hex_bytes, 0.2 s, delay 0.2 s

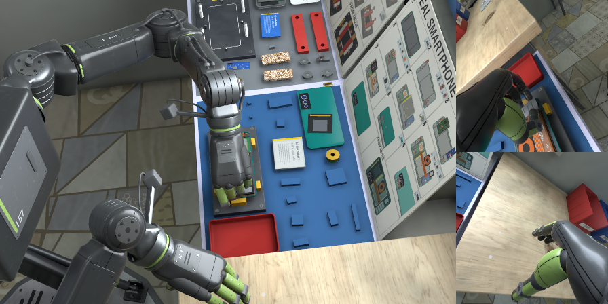R -136 1089 565, 0 100 0, 98 0 -21, 96, tips 15 -12 123, 21 106 124, 4 106 125, -13 107 122, -28 104 102. L -120 1237 853, 0 100 3, -7 -3 100, 7, tips 17 -31 106, 18 -62 108, 7 -44 67, -10 -41 60, -22 -41 54. Base. Camera 1264, -7 79 61, 100 9 0

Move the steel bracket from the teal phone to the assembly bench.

8008008008008008000008008008008008008008008008008008008008008008008028007A2800800800FFF800800800800800800800800800800800800800800800800800800
